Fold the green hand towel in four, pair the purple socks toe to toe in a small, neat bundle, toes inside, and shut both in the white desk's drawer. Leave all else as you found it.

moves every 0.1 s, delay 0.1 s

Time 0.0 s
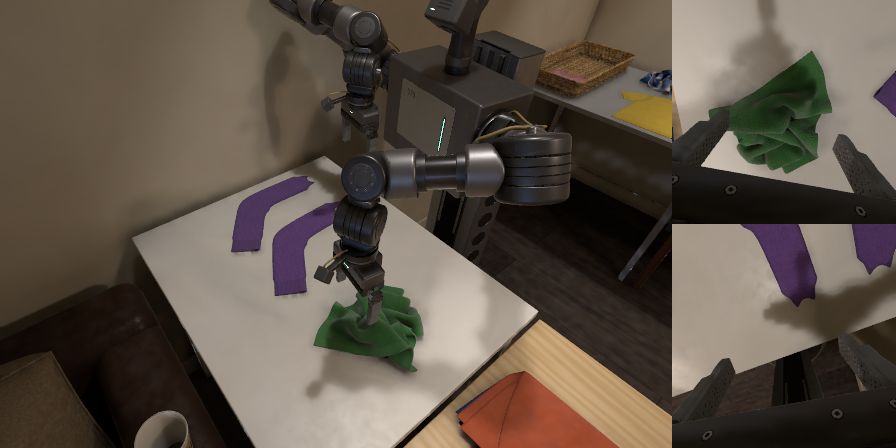C543 R515649484500600500453500588110e476567531 L509670376500600500453500588110e569584370

hold
R500499500 L500499500
R500496500e500496500 L500496500e500496500
R500491500e500491500 L500491500e500491500
R500487500e500487500 L500486501e500486500
R500483501e500483500 L500483501e500483500
R500479501e500480500 L500479500e500480500
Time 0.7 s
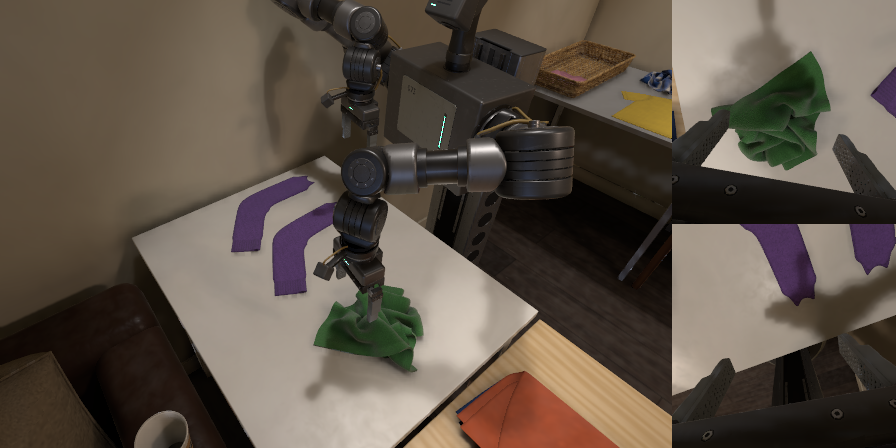C543 R515646484500600500453500588110e476564531 L509666376500600500453500588110e569581370

R500476500e501477501 L500476500e500477500
R500474500e501476501 L501474500e501476501
R501475500e501476501 L501475500e501476501
R501477501e500478500 L500477500e500478500
R500477500e500477500 L500477500e500478500
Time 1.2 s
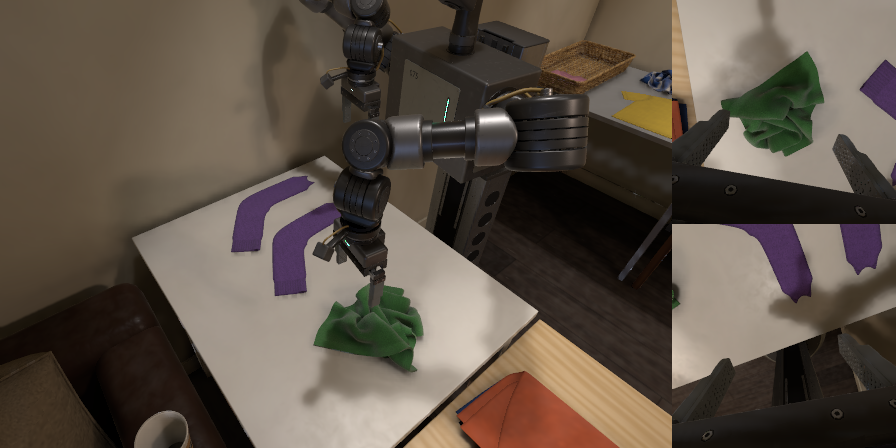C543 R515634484500600500453500588110e476552531 L510654376500600500453500588110e569569370

R499478500e500477500 L500477500e500478500
R500477500e500477500 L500477500e500477500
R500477501e500478500 L500477500e500478500
R500478501e500479500 L500479501e500478500
R500480500e500479499 L500480501e500479500
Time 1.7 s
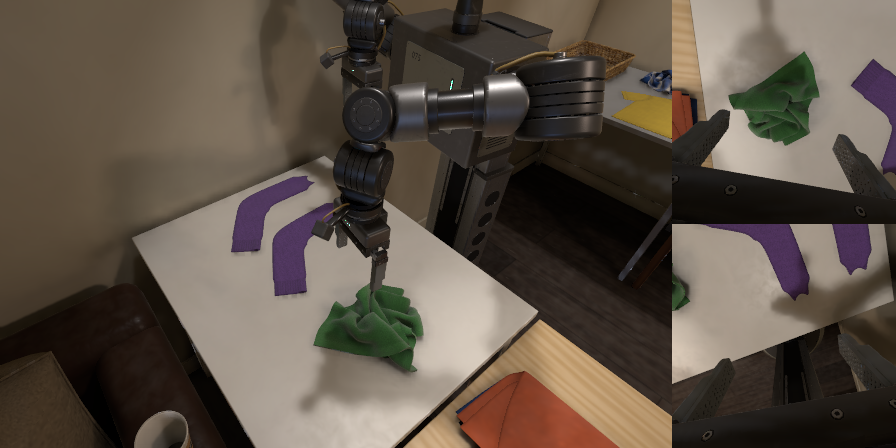C543 R515622484500600500453500588110e476541531 L509642376500600500453500588110e569558370

R500479500e500478500 L500478500e500478500
R500479500e500478500 L500478500e500479500
R500478500e500478500 L500479500e500479500
R501478500e500478500 L500478500e500478500
R500478500e500478499 L500478500e500478500
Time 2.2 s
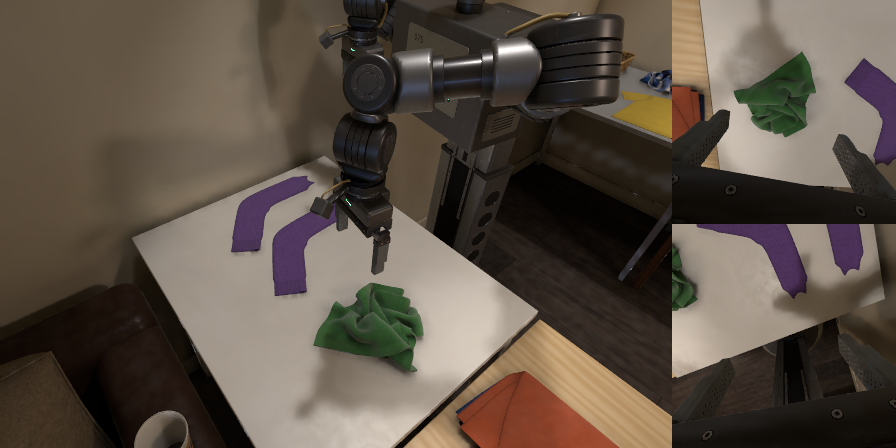C543 R515610484500600500453500588110e476527532 L509630376500600500453500588110e569545370

R500478500e500478500 L500477500e500477500
R500479500e500479500 L500479500e500479500
R500478500e500479500 L500478500e500479500
R500479501e500479500 L500479501e500479500
R500479501e500479500 L500479501e500478500
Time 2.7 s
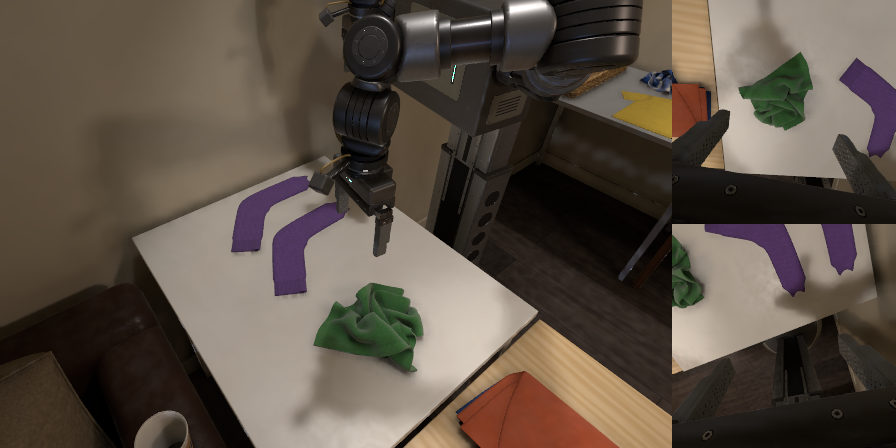C543 R515598484500600500453500588110e476516531 L509619376500600500453500588110e569533370

R500479500e500479500 L500479500e500479500
R500479500e500479500 L500479500e500479500
R500479500e500479500 L500479500e500479500
R500478500e500479500 L501479500e500479500
R500479500e500479500 L500479500e500479500
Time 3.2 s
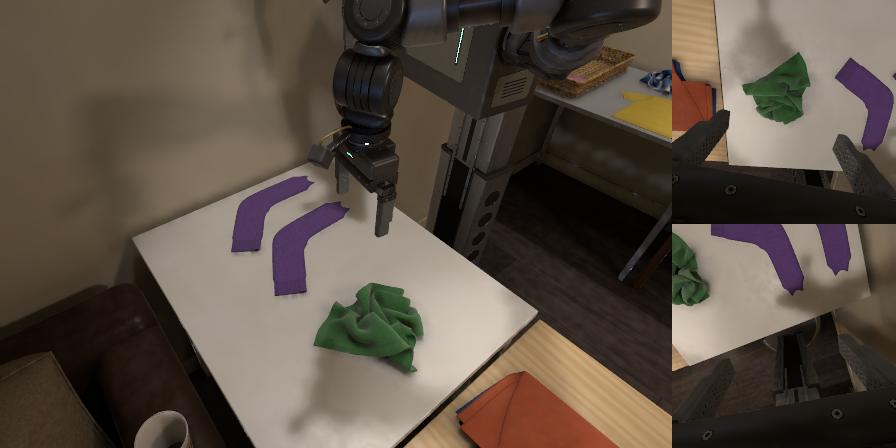C543 R515589484500600500453500588110e476507531 L509609376500600500453500588110e569525370

R501480501e500480499 L500479500e500480500
R501480501e500480499 L500480500e500480500
R500481500e499480499 L500481501e500480499
R500483500e499481498 L500483501e499481499
R500487500e498484498 L500486500e499484499
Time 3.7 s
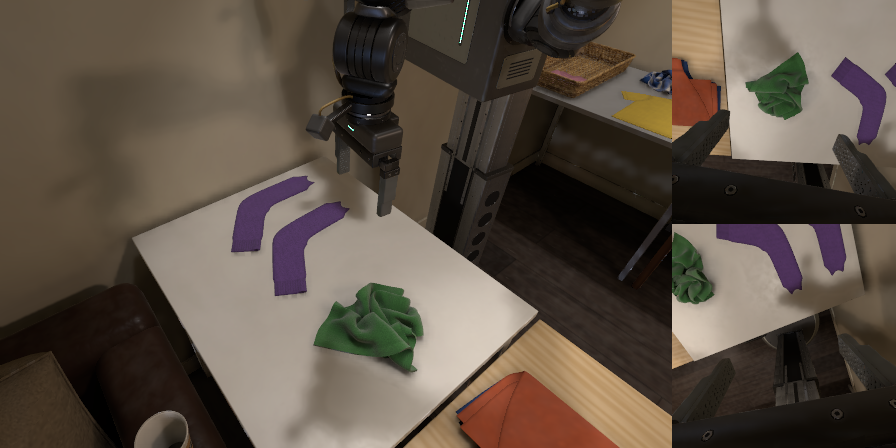C543 R516578484500600500453500588110e476497531 L509599376500600500453500588110e569514370

R500492500e499490499 L500491500e500490499
R500496500e500496500 L500496500e500495500
hold
hold
hold
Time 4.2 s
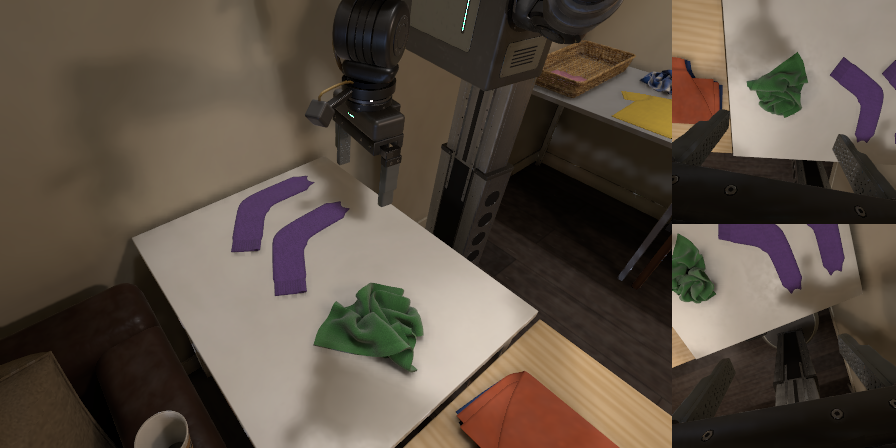C543 R516574484500600500453500588110e476492531 L509595376500600500453500588110e569509370

hold
R500499500 B498500506
B493500519
L502499500 B487500535
L505499499 B482499550
L507498499 B478499560
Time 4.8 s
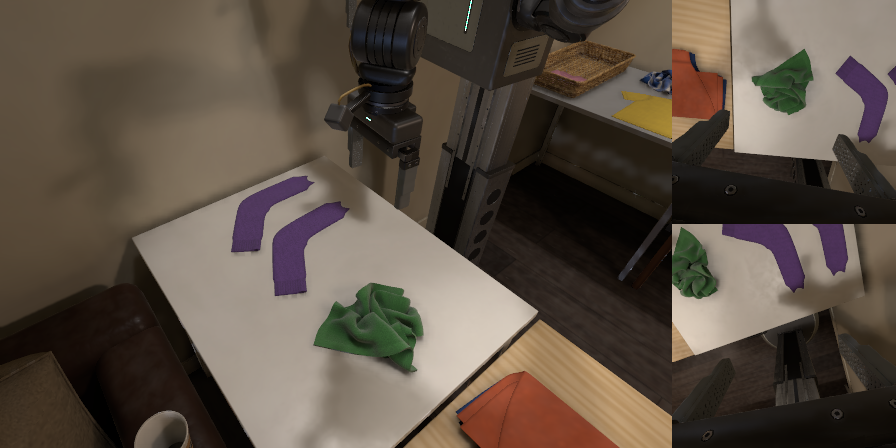C543 R518575481500600500448500586110e477492526 L518595374501600500448500586110e579509371

L506498499 B475498567
R503499500 B475498569
B475498569
B476499563
B479499555
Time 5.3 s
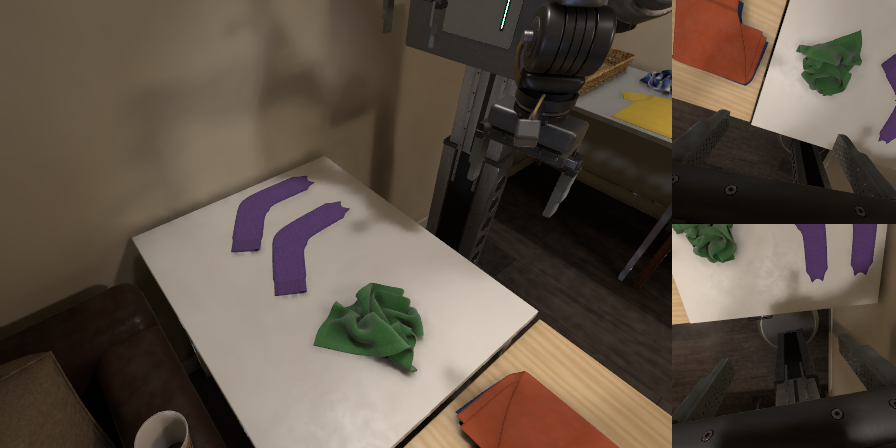C543 R543574471500600500427500568110e491492502 L573595368500600501427499568110e634509383

B483499545
L498500500 B488499533
B494500517
R496501499 L496501499 B503500506
L494501499 B515500506
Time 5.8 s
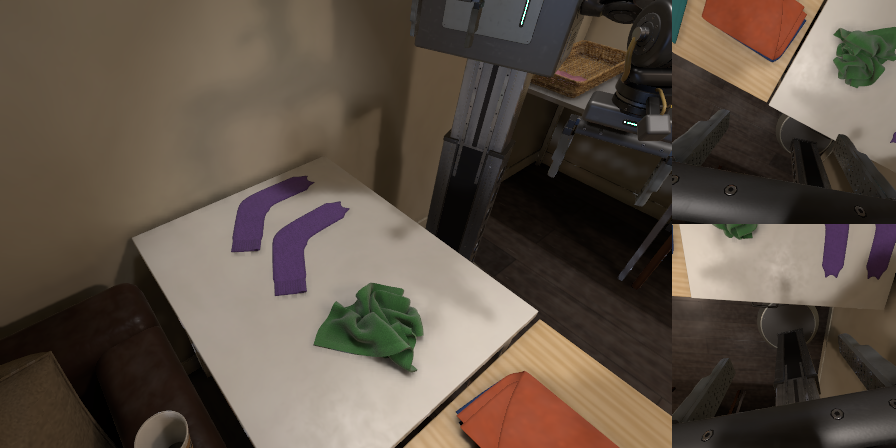C543 R555574470499600500419500558110e497492494 L597594371499600500419499558110e652509391

B530500513
R496501496 B542501521
B551501525
R501501493 B556501526
L502501498 B557501526
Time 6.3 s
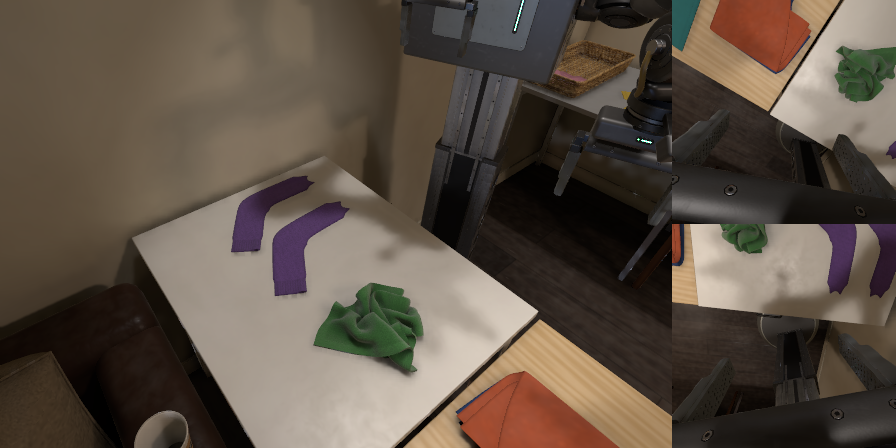C543 R546574450500600500415500553110e487492467 L594595354500600500415500553110e648509375

B553501526
B545501521
B534501516
L501498504 B520500509
R502498505
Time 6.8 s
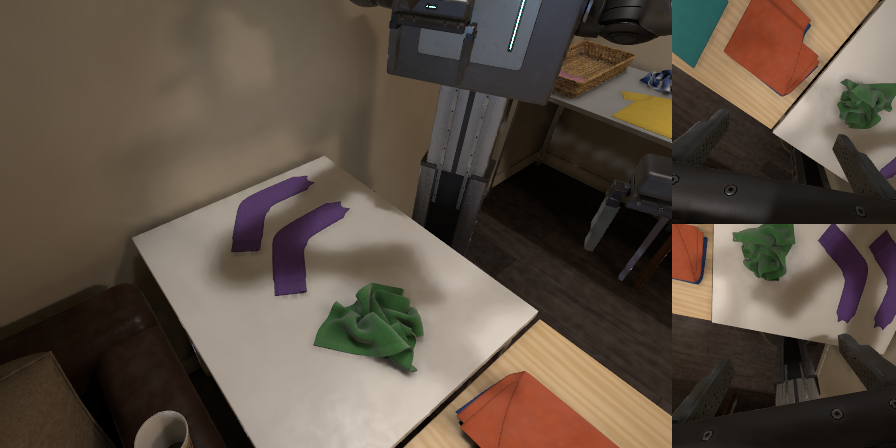C543 R539574425500600500412500547110e480492443 L594595333500600501411500547110e648509362

L502497505
hold
hold
hold
hold
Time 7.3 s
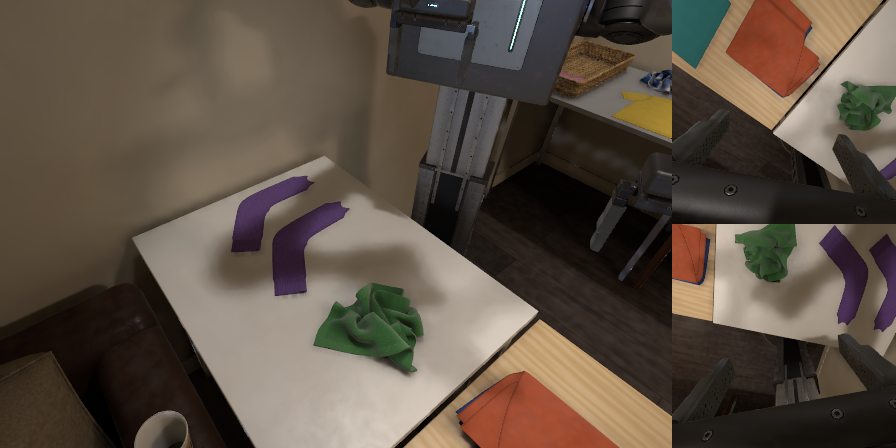C543 R539574425500600500411500546110e479492441 L595594333500600500411500546110e647509361

hold
hold
hold
hold
hold
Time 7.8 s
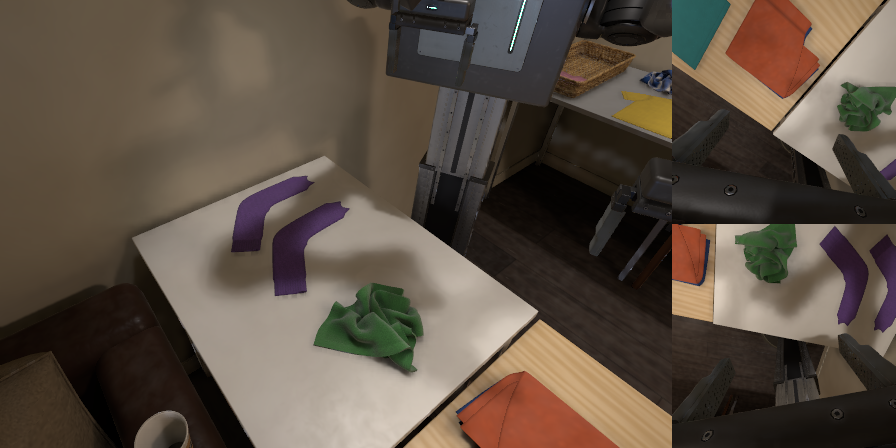C543 R539574424500600500411500546110e479492441 L594595332500600500411500546110e647509360

hold
R502502497500502499500
R505504497500504498500
R508506497500507497500
R510508497501510496500e497515489
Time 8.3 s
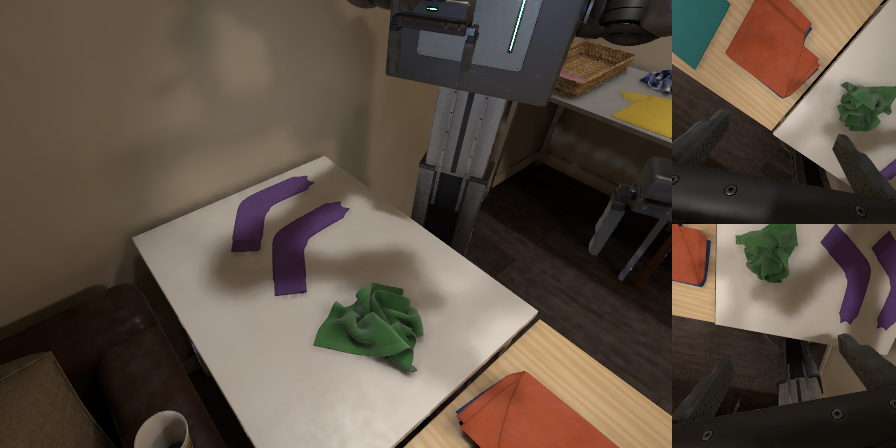C543 R540575423502600500413501550110e479494439 L594595332500600500411500546110e647509361

R513510495501512494500e496521485
R516513493501515492500e496524484
R518514492502518492500e496526483
R521516492503520491500e497532481
R525517491504523489500e497536480
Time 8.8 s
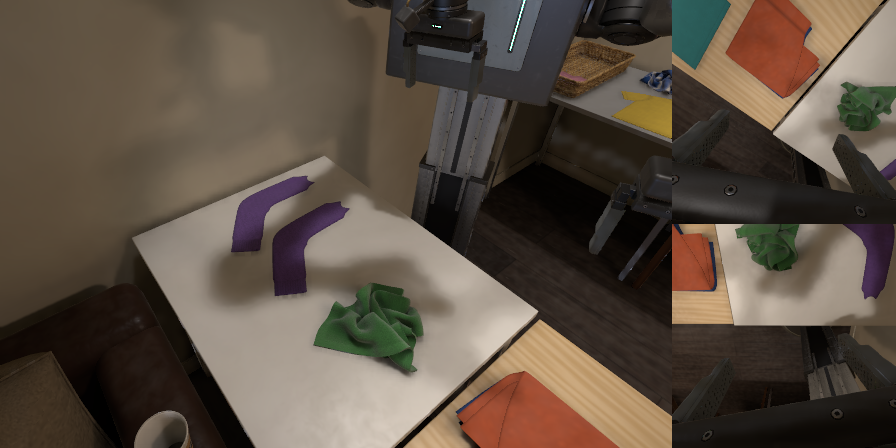C543 R547580421512599500427508568110e478503433 L594595332500600500411500546110e647509361

R528517491506526488500e498540480
R530518492508529487500e497544481
R532518492510531486500e499549482
R533518491512533485500e500553484
R535517492515535484500e502558486
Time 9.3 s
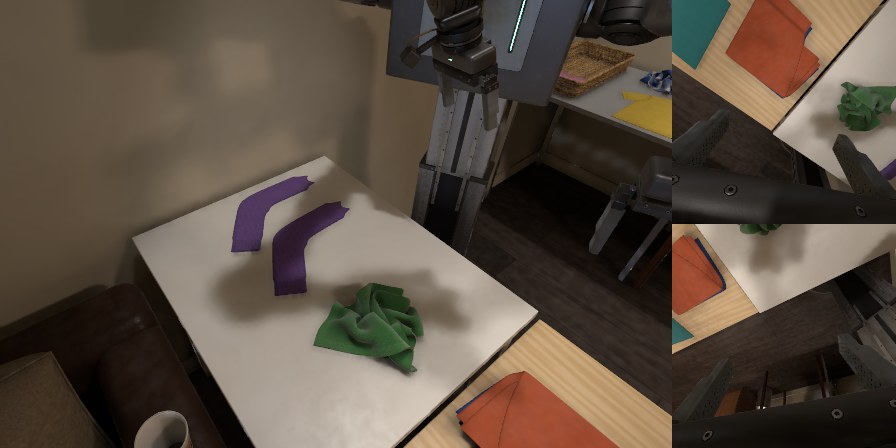C543 R561590416533594501469509595110e477525423 L594595332500600500411500546110e647509361

R536515492518537483500e502562489
R537510490520536481500e502565493
R534504487522534479500e501567499
R529499484523532477500e498569506
R523498480524532476500e498570512
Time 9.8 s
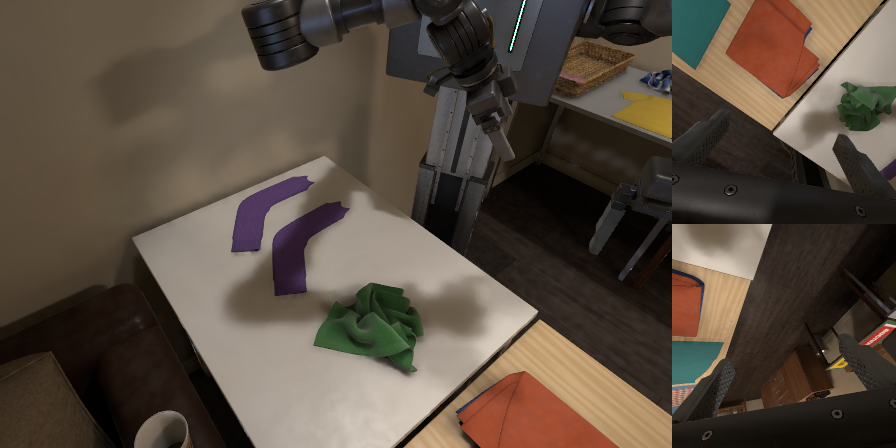C543 R579596411562579500529477593110e478556418 L594595332500600500411500546110e647509361

R517499476525532476500e500568517
R511501473528532477500e501569522
R504505471530532477500e504567527
R498512470532532478500e507566532
R492519471533532479500e508563537
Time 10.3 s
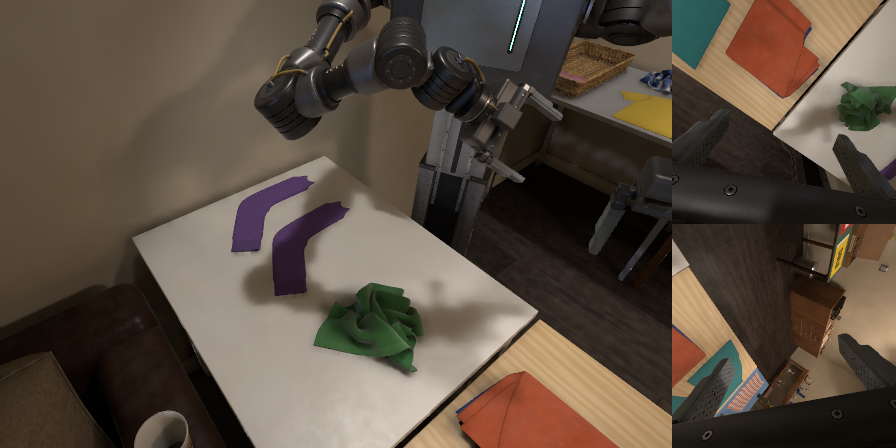C543 R587596398586550488550425544110e479591427 L594595332500600500411500546110e647509361

R487526472533531480500e510559540
R482532474534531480500e512555543
R479539478534529482500e514550545
R477546484534528483500e515545547
R476550489534527484500e516540548
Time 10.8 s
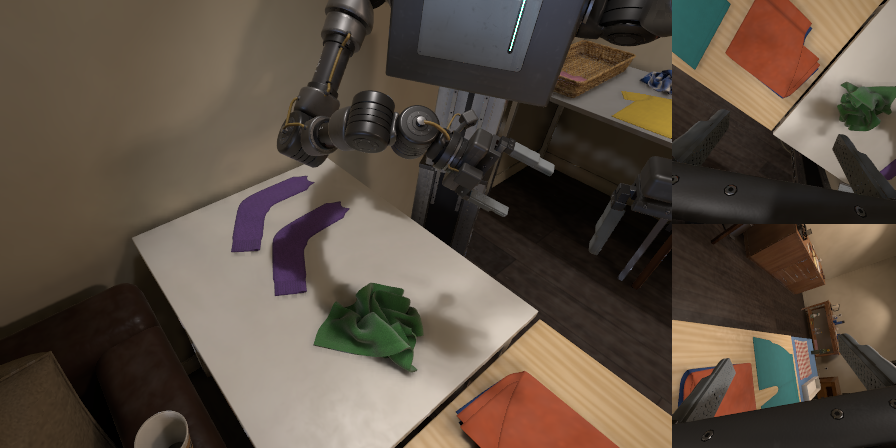C543 R580610384587533463521407469110e484620448 L594595332500600500411500546110e647509361

R475553495533526485500e516535548
R475556500531525486500e516530548
R476557506530524487500e516525547
R477556511528522489500e516521545
R479553515526520490500e515517541
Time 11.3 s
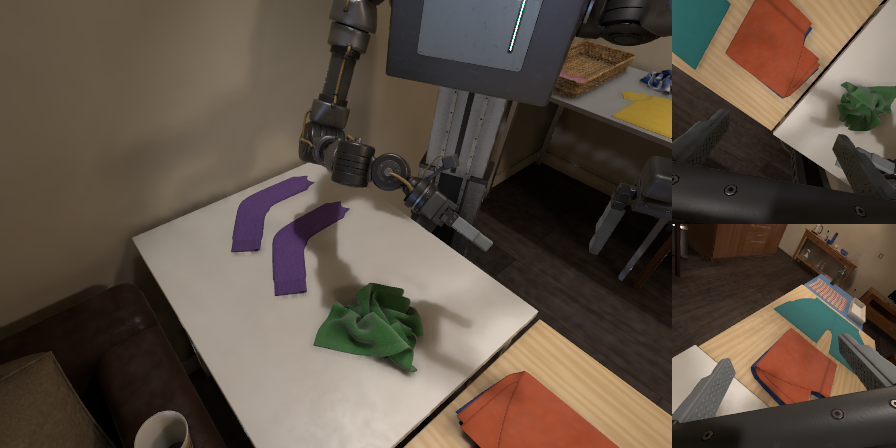C543 R567638382575537445473442423110e492637472 L594595332500600500411500546110e647509361

R482552518524518491500e514514538
R484547520522517492500e512510535
R486541521519515494500e511507531
R488536521517513495500e510506527
R491530518514510496500e509504522
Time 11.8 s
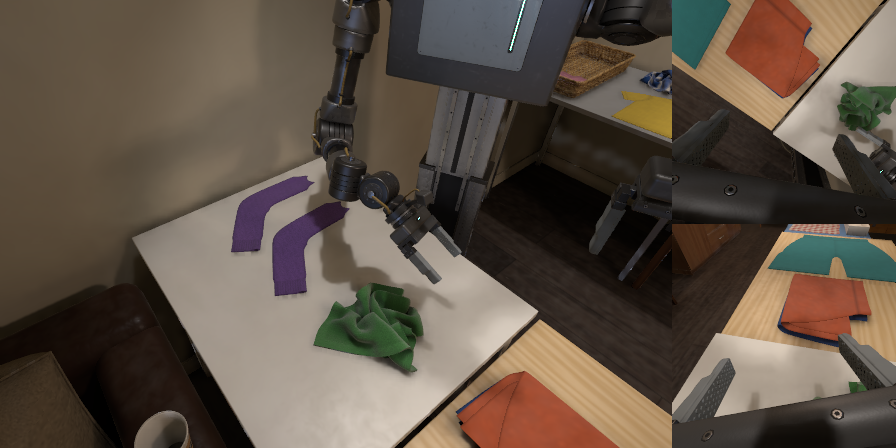C543 R557665392563551441440485422110e500644494 L594595332500600500411500546110e647509361

R493524515511508497500
R495517512508506498500
R496511508505504499500
hold
hold
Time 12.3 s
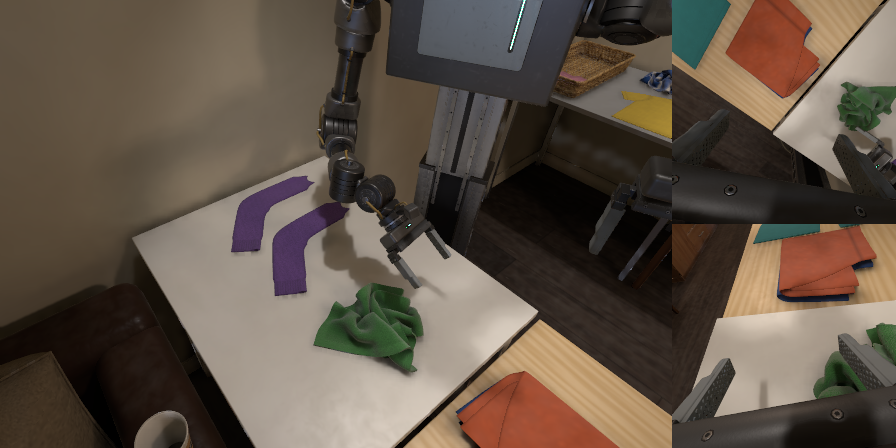C543 R555675399559557443431499428110e502645500 L594595332500600500411500546110e647509360

R500500500500500500500
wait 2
B500500499
B500500493
B500500481
B500500468
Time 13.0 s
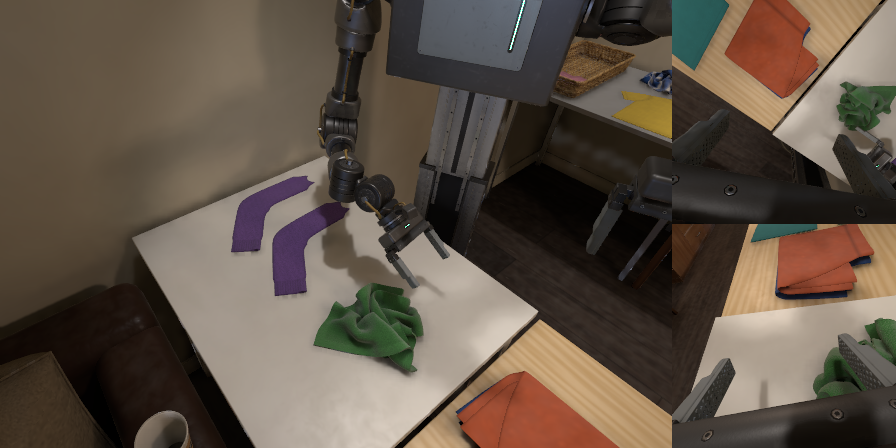C543 R553675399558557442429500429110e502645500 L593595332500600500412499547110e646509360

L497500500 B500500456
B500500446
R498500501 L497500501 B500500438
B500500431
L499499501 B500500427
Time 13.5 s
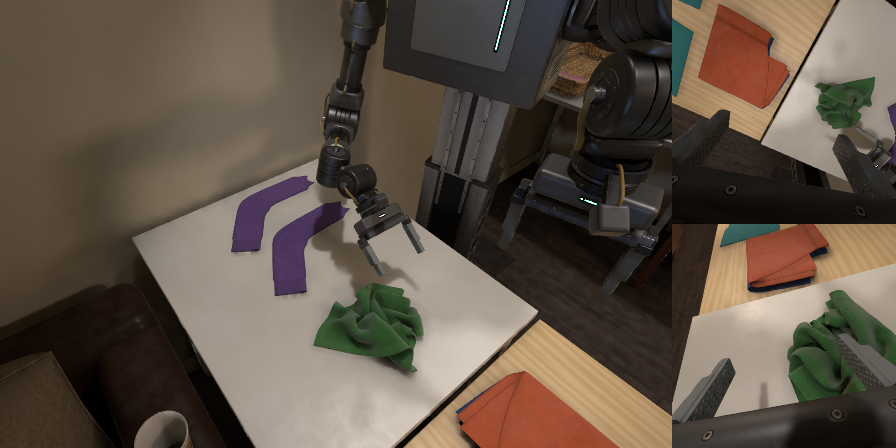C543 R536675407545557432417500444110e505645514 L561595333500600500423499564110e622509351

B500500425
B500500425
B500500427
B500500431
B499500437
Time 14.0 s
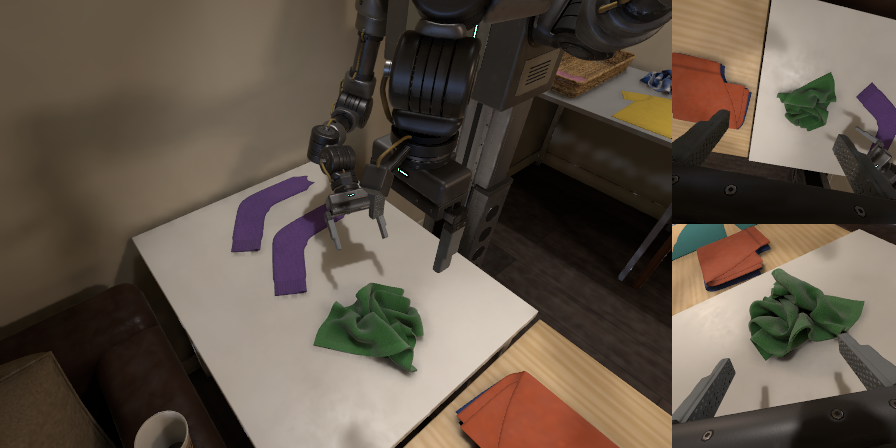C543 R514675423525557422405500470110e515645535 L518595346500600500444500583110e582509346

B499500445
L502500500 B500500454
B500500465
R500500499 L501500499 B500500478
L501500498 B500500491
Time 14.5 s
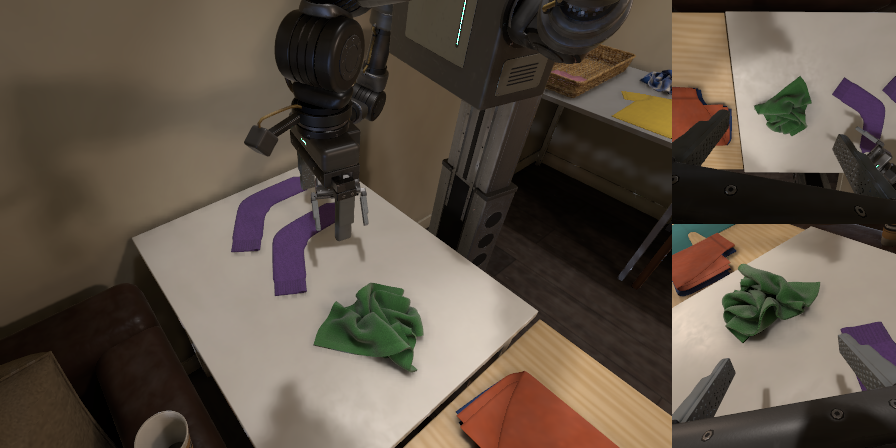C543 R503675437510557419401500487110e526645548 L493595360500600500460500591110e552509349

R501500498 L503500498
hold
hold
hold
hold
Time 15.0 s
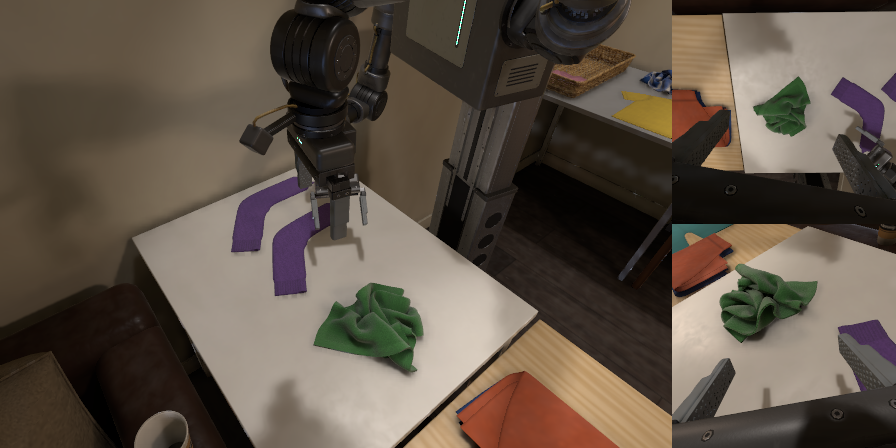C543 R504675437510557419401500488110e526645548 L493595360500600500460500592110e552509349

hold
hold
hold
L500500500
L498502501
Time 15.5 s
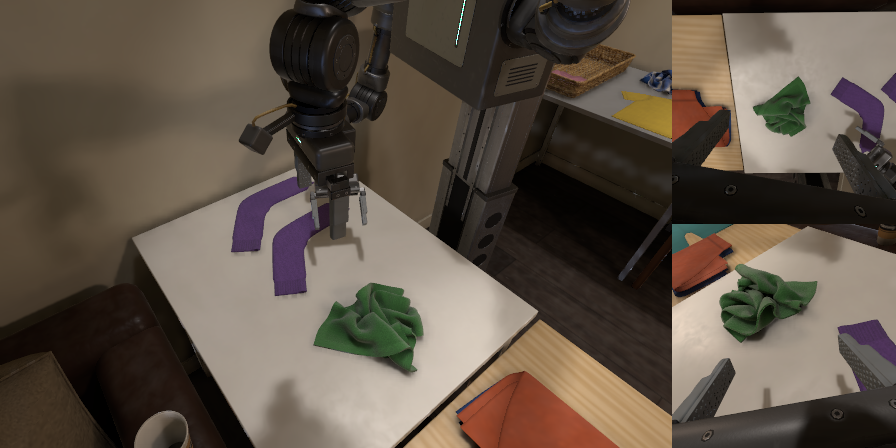C543 R503675437510557419401500488110e526645548 L493595360500600500460500592110e552509349

L494507502500500501500
L489513502499499502500e492512498
L485518503499498502500e487519498
L481523504499498502500e484524498
L478530505499497503500e482529498
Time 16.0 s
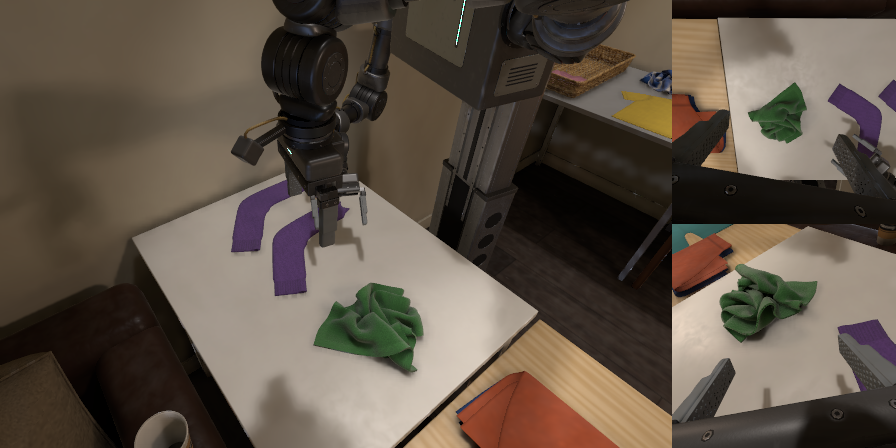C543 R504675437510557419401500488110e526645548 L488600361498600500458500591110e549514348

L477536506499496504500e481535498
L476540508499495504500e482540498
L477545510500494505500e483546498
L479549511500493505500e482550501
L482554511500491504500e485554502
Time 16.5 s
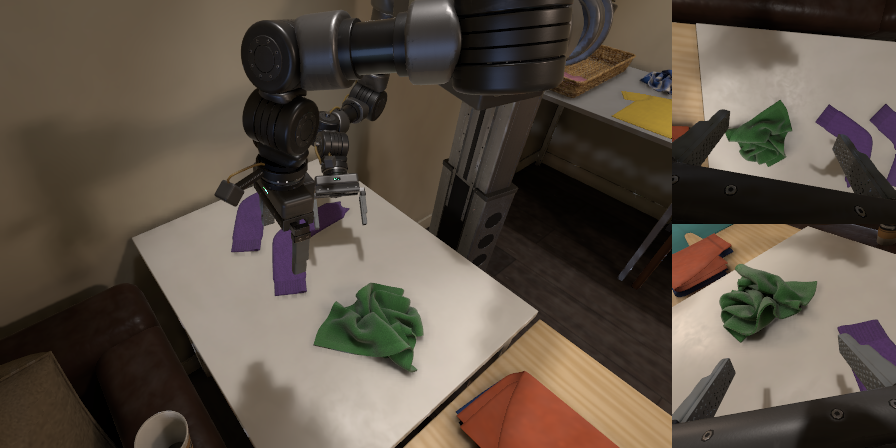C543 R503675437510557419401500488110e526645548 L477621365491600498451497587110e539532348

L486555511500490504500e489557503
L491558511501488503500e492560505
L496560511501487502500e497561507
L502560510500486501500e500558509
L509560510500486500500e504557510
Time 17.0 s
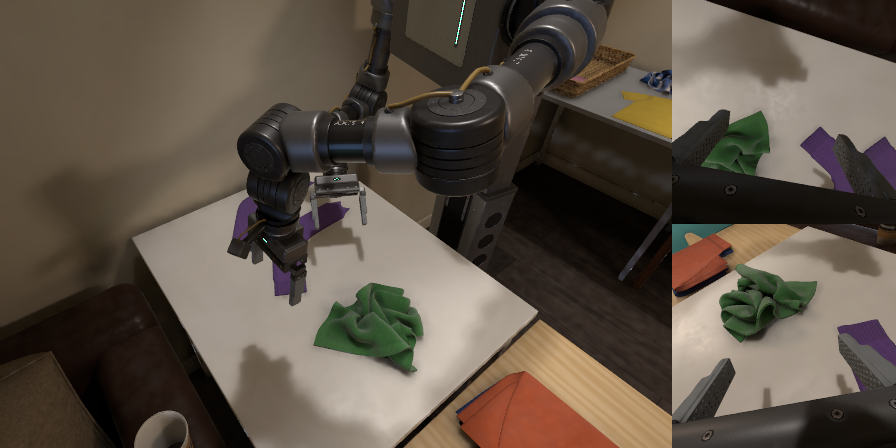C543 R503675437510557419401500488110e526645548 L471650371488599497434494575110e533561351

L514557509500486499500e509555510
L518554507499486498500e512551511
L522551506499487498500e512546512
L523545505498488497500e514540511
L524539505498489497500e514535510
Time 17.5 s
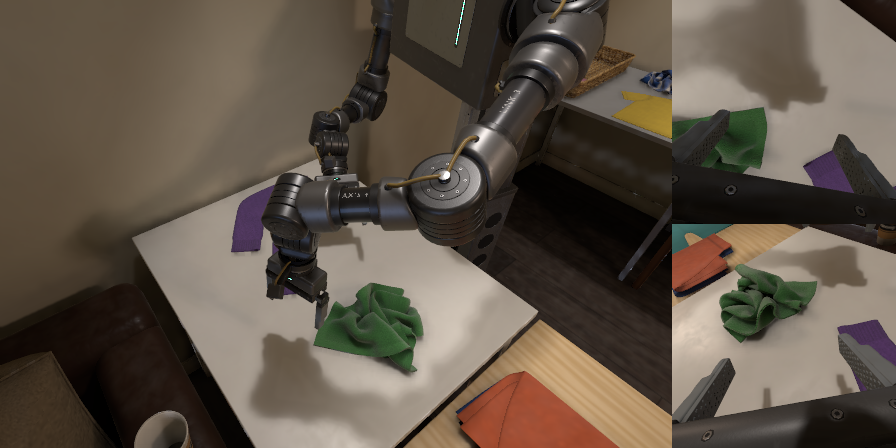C543 R503675437510557419401500488110e526645548 L480678374493600493418498557110e537588356

L522532504499491497500e513528509
L519526503499493497500e511522508
L514518502499495498500e508515506
L509511502
hold
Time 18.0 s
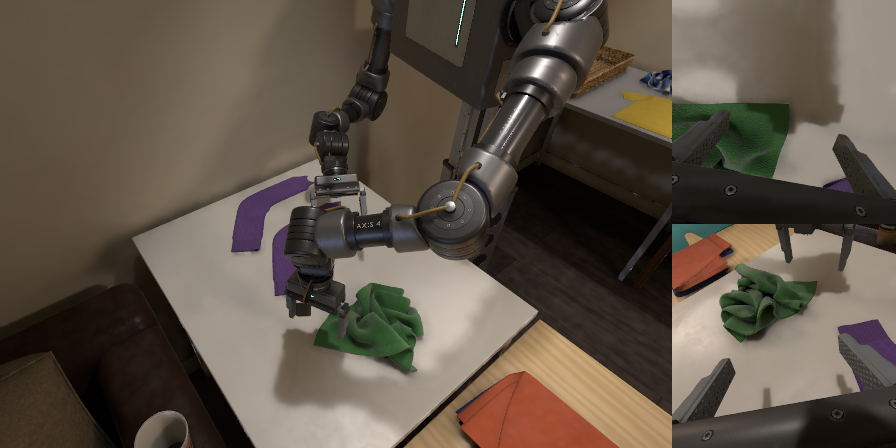C543 R503675437510557419401500488110e526645548 L490692376499600491411503545110e543602361

hold
hold
L499503500500498500486
L499507499500496500466
L499511499500495500500
L499511499500495500466
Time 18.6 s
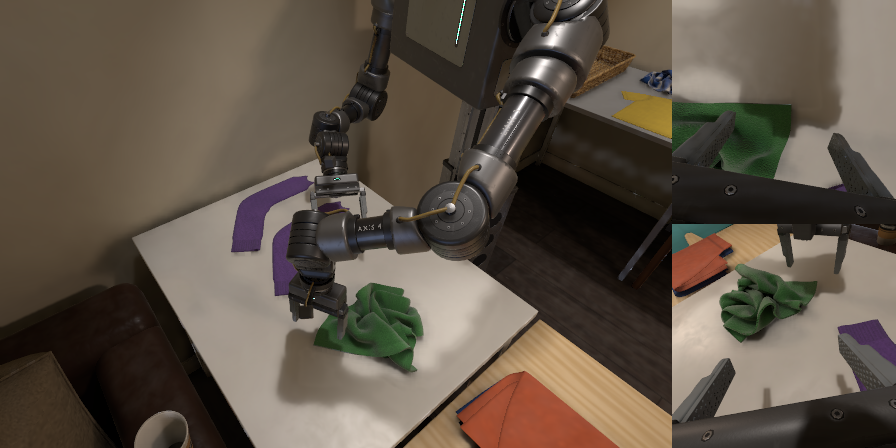C543 R503675437510557419401500488110e526645548 L490694376499600491410503543092e543603362

L499512499500495500500
L498512498500495500487
L498514499500496500500
L499516500
L500514500500499500500
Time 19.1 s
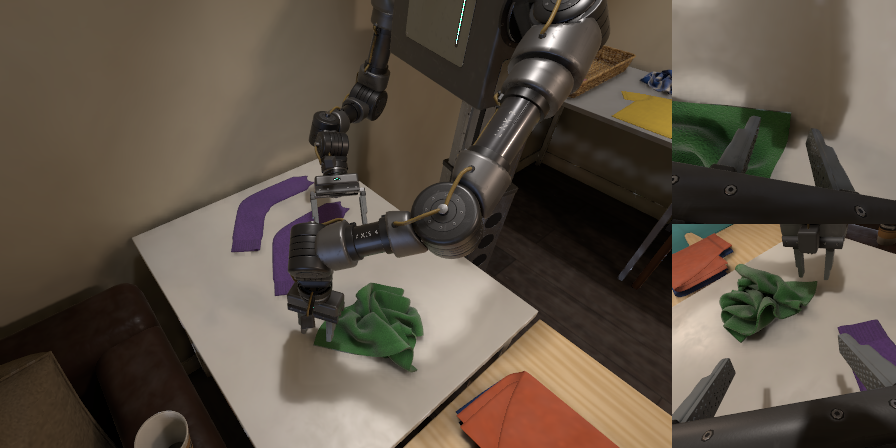C543 R503675437510557419401500488110e526645548 L489700375500600491406503535050e542606365

L500510500
L500506500
L501506500
L500504500
hold
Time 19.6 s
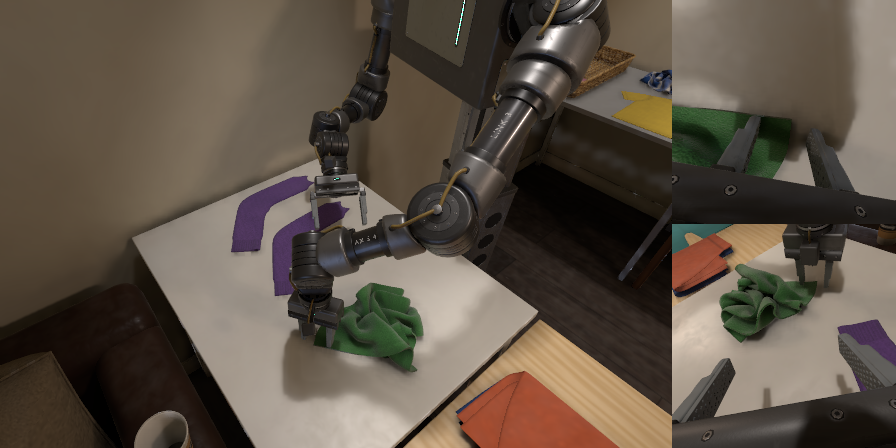C543 R503675437510557419401500488110e526645548 L489706375500600491406503534050e541608368

hold
hold
L500501500
L500502500
L500503500
L500503500
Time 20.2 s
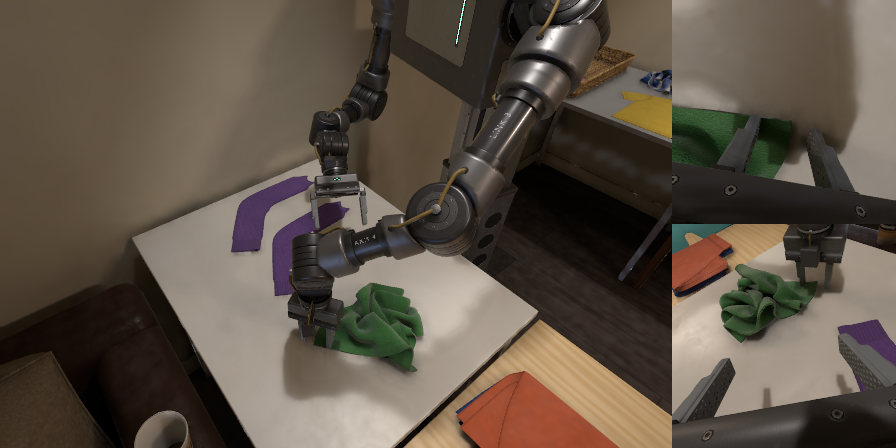C543 R503675437510557419401500488110e526645548 L489707375500600491406503534050e541608368

L500503500
hold
L501503500500500500490
L502503499
L503503499500499500480
L504503499500500501500
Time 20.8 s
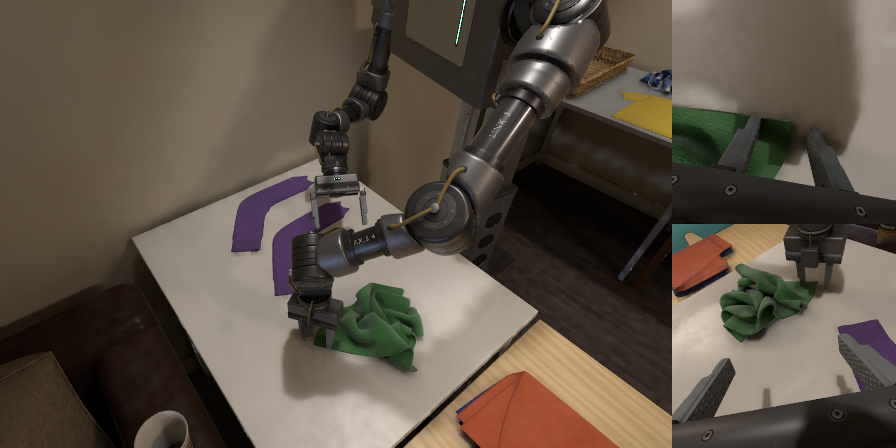C543 R503675437510557419401500488110e526645548 L489707375501600490406504534043e541608369

L504503500500500501490
L506503499
L505503500501500501490
L507503499
L506503499500500500494
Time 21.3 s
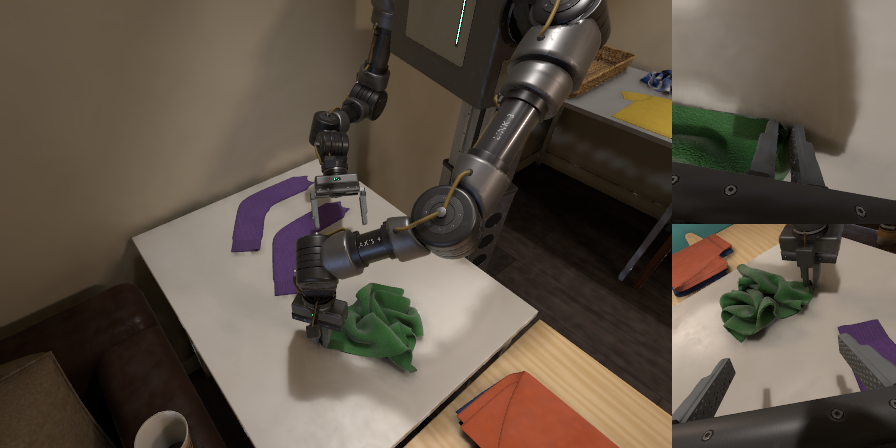C543 R503675437510557419401500488110e526645548 L491706374501600490406504534011e544609367

L509503498500500500495
L507503499
hold
hold
hold
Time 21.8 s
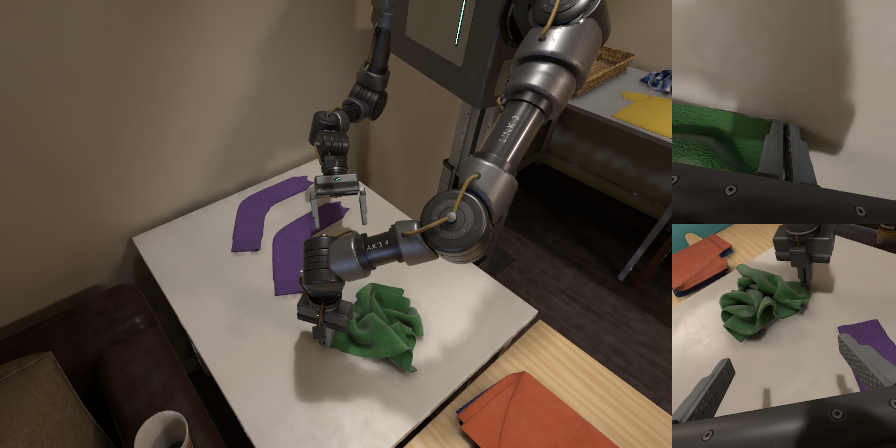C543 R503675437510557419401500488110e526645548 L494706374500600491406503534004e546609365

hold
hold
L504495500501501501500
L506486500503503503500
L508470499506506506500
L511457499508509508500
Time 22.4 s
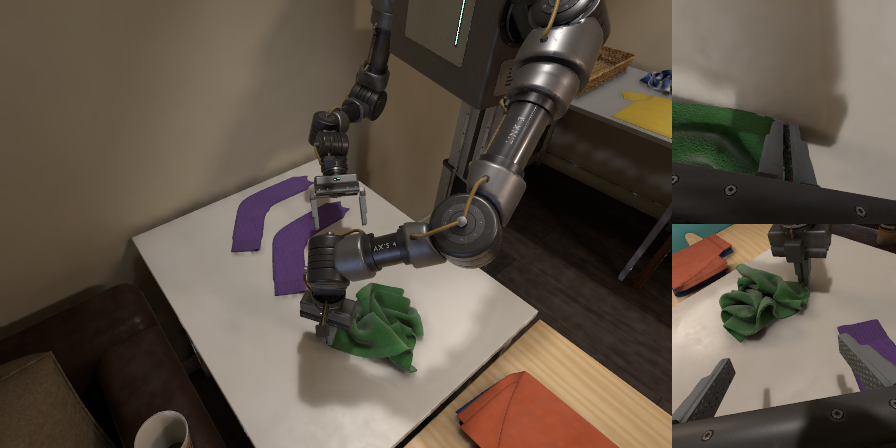C543 R503675437510557419401500488110e526645548 L496700374495600495407498538004e552607358

L512451500508511510500
R500500500500500500494 L512451500506513510500
L510454500503514509500e530477473
R500501500500500500495 L508458500500516509500e525477477
L508461500498517509500
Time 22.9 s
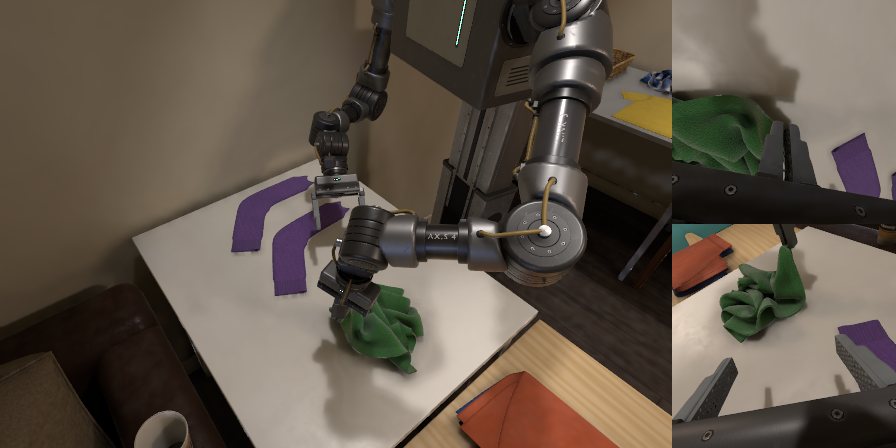C543 R503675437510557419401500488100e526645548 L501679373480598505419481555004e567599345

R500501501500500500496 L508461500496517509500
L508461499496517508500
R500501500500500500496 L508462499496517508500
R500501500 L508462500496517508500
R500501500500500500495 L508462500497517509500
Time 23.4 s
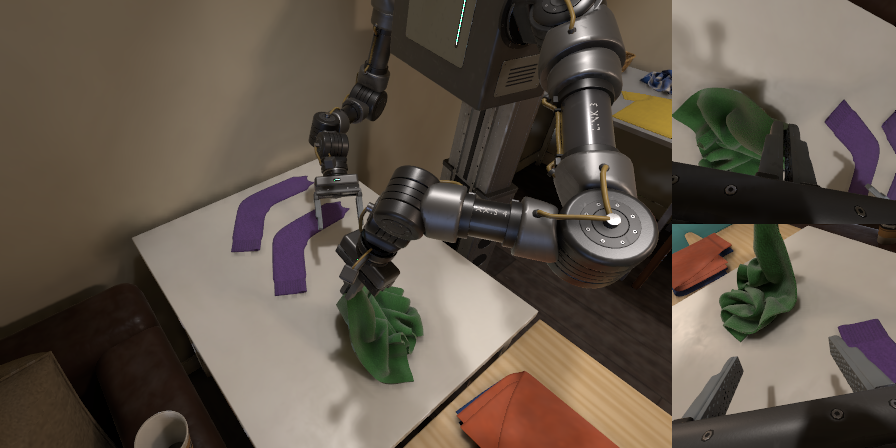C543 R503676437510557419401500488092e526645548 L505659373467594506442475578004e578588337

L508462500497517509500
R500501500500500500496 L508462500496517508500
L508461500496517509500
R500500500500500500496 L508462501497517509500
R500500500 L509462501497517508500
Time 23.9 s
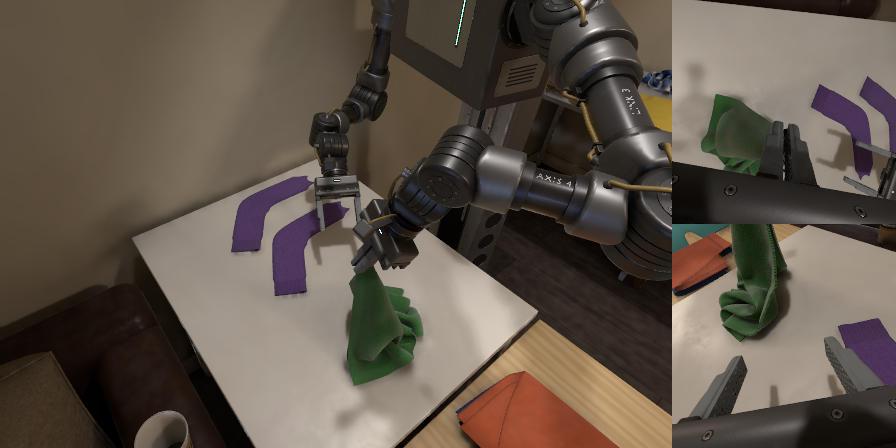C543 R503676437510557419401500488079e526645548 L510637373454588513476474593004e593575331

R501501500500500500495 L508461501496517508500
L509461500496517509500
R500501501500500500496 L509462501496517509500
L509462501497517509500
R500501500500500500496 L508461501497517508500
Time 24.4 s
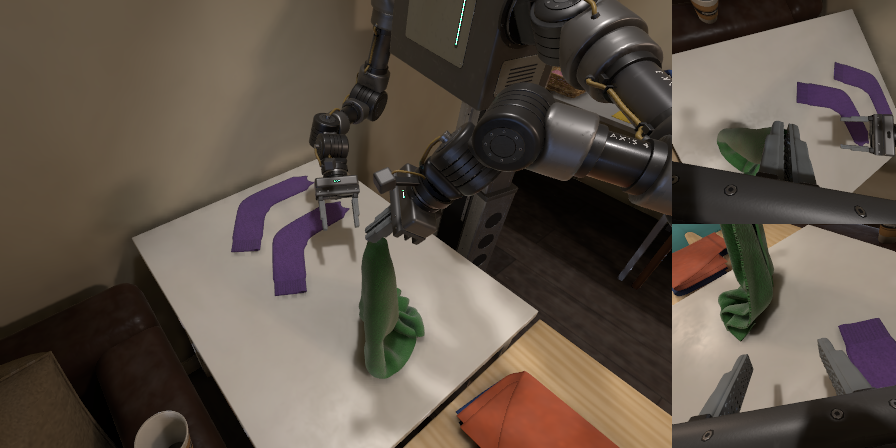C543 R504677437510557419401500488070e526645548 L514617373446581522509479597004e606564330

R500501500 L508460501496517508500
R500501500500500500495 L509462501496516509500
L509463501497516509500
L508465501497515508500
L506473501498512506500
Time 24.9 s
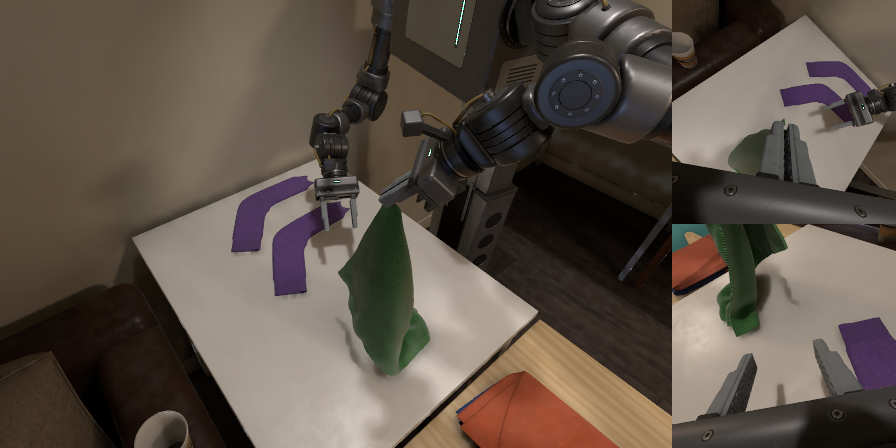C543 R504677437510557419401500488061e527645548 L519598374442575533539489592004e617555331

R500501500 L504483501499508504500
L501491500499504502500
L500497500
hold
hold
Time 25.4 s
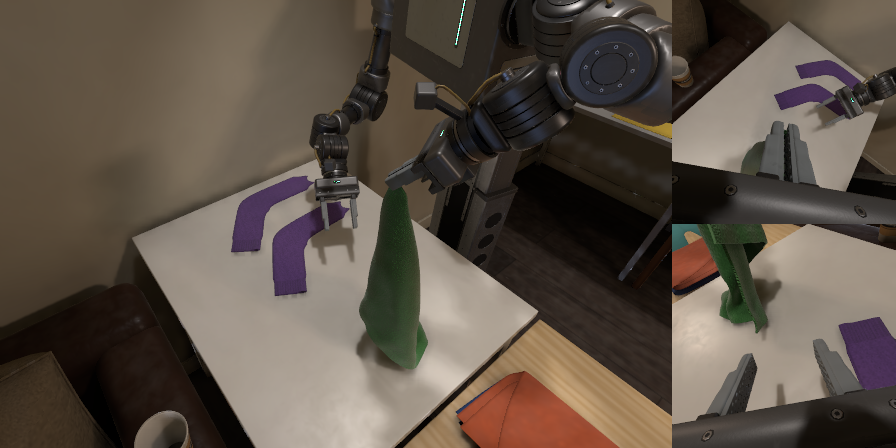C543 R503677437510557419401500488061e527645548 L520593374442573536546492589004e619553332

hold
hold
hold
hold
hold
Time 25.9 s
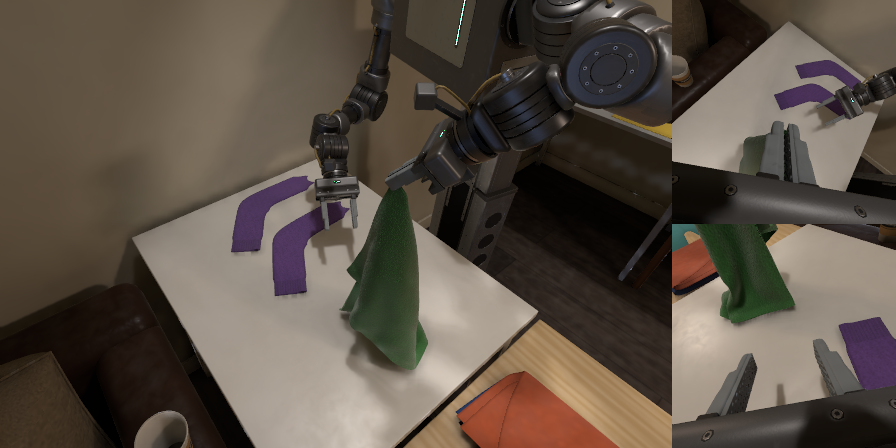C543 R504677437510557419401500488061e527645548 L520593374442573536546492589004e619553332

hold
hold
hold
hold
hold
